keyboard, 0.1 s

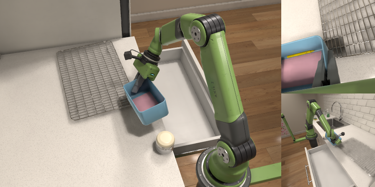R -28 780 647, -44 80 -40, -37 24 90, 2. Camera 1748, 0 77 64, 100 0 0

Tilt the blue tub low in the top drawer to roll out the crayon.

> d14 f2 w9 k1 e4 x2
